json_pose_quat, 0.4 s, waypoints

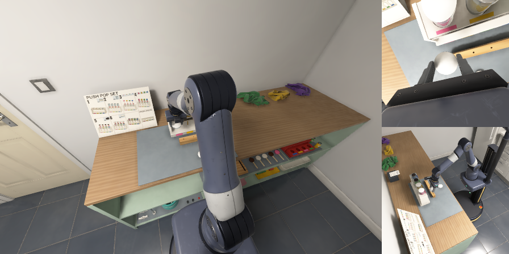R 592 52 187, 26 1 -96, 1 -100 0, 55. Base. Head -17 46. Camera 19 131 743, 67 -20 -72, -28 -96 0
{"arm": {"position": [0.592, 0.052, 0.187], "rotation": [0.003, -0.991, -0.005, -0.134], "gripper": 0.055}, "base": [0.000, 0.000, 0.000], "head": [-0.289, 0.797]}

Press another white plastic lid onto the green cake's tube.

{"arm": {"position": [0.669, -0.075, 0.257], "rotation": [0.002, -0.991, -0.005, -0.134], "gripper": 0.044}}
